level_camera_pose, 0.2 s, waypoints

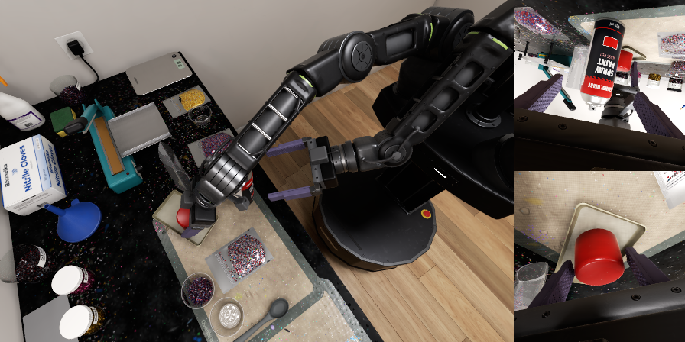R -191 636 207, -50 87 -4, 10 0 -100, 80. L 31 533 283, -93 37 -3, 3 0 -100, 110. Camera 672, -1 88 48, 100 1 0
R452659302450587496510500400080 L508633321407537497503500400110

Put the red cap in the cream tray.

R452653302
